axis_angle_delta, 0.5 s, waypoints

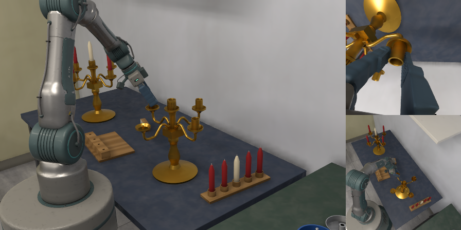R 514 173 264, 41 -26 -87, 50 87 -2, 28. Base. Camera -385 -1073 841, 58 72 -39, 77 -64 -5

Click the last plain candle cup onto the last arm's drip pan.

position: 0.0 0.0 -0.2; rotation: -0.20 0.98 -0.06 0.1; gripper: 4.0
